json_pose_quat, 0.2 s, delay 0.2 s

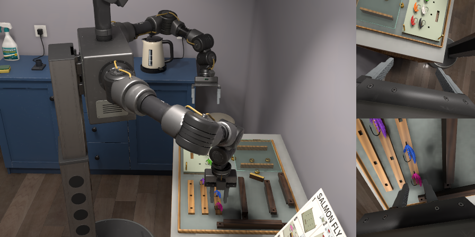R 378 -450 883, 0 1 -100, 96 -29 0, 36. L 527 148 973, -12 -43 -90, -96 27 0, 110. Base. Camera -81 -1517 1850, 24 84 -48, 96 -26 1
{"right": {"position": [0.378, -0.450, 0.883], "rotation": [0.002, -0.803, -0.596, -0.003], "gripper": 0.036}, "left": {"position": [0.527, 0.148, 0.973], "rotation": [0.181, 0.590, -0.775, 0.138], "gripper": 0.110}, "base": [0.000, 0.000, 0.000]}

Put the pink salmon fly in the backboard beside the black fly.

{"right": {"position": [0.379, -0.450, 0.871], "rotation": [-0.001, -0.802, -0.597, -0.002]}, "left": {"position": [0.528, 0.148, 0.973]}}
